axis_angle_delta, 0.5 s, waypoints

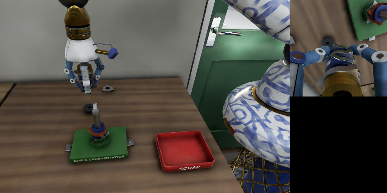R 653 -101 153, 0 1 -100, 77 63 1, 38, tips 0 -25 146, 25 14 146, -22 13 146. Base. Camera 562 390 478, -15 -78 -61, -99 14 6

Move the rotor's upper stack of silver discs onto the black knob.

position: 1.3 -4.6 -6.0; rotation: -0.46 -0.86 0.23 0.4; gripper: 2.3; thumb: 0.0 1.7 -0.7; index: -2.0 -1.3 -0.9; middle: 1.8 -1.1 -1.0
base: 0.0 0.0 0.0
